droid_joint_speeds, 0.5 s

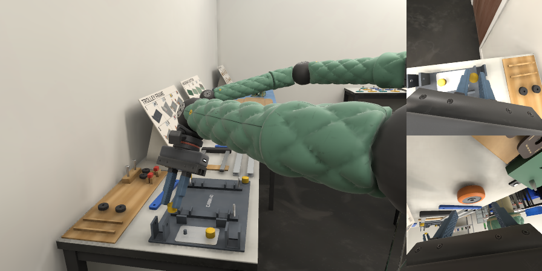R joints 85 54 -98 71 -45 102 -118, 790 -438 851, -54 54 -64, -71 -71 0, 78. L joints 90 46 -96 101 61 -102 -56, 834 319 893, 19 50 -85, 94 -34 1, 21. Torso joints 583. Base. Camera 645 860 1218, 19 -94 -29, -98 -19 -3

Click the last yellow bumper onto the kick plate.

[0.01, 0.01, 0.00, 0.01, 0.01, 0.01, 0.01, 0.29, -0.05, 0.00, -0.02, 0.02, 0.06, -0.07, 0.29, 1.00, -0.014, 0.000, 0.000, 0.000]
